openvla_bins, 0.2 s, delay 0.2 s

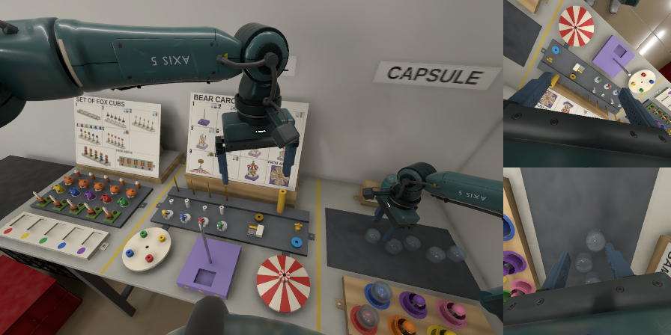R 395 184 633, 0 77 63, -1 -63 77, 57. L 9 11 404, 0 77 64, -98 11 -13, 110. Base. Head -10 40. Camera 629, 0 -77 -64

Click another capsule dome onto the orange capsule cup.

128 133 133 128 128 128 131 128 128 128 128 128 128 255 128 128 128 128 128
